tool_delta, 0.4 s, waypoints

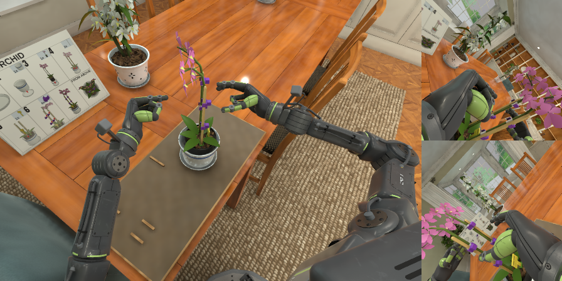R 72 491 531, -99 7 -13, -13 -1 99, 81, tips 15 0 126, 24 96 126, 6 97 125, -10 40 65, -21 39 58. L -95 468 489, 83 -8 55, 55 -1 -83, 0, tips 21 -44 80, 18 -47 124, 6 -44 74, -10 -40 66, -22 -38 60. Base. Camera 1573, 6 80 60, 100 -7 0

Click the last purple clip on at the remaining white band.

R495497506501498501504t500496499i500501499m500499500r500500501l500500501 L500500500t500500500i500499501m500500500r500500500l500500501 B500500500
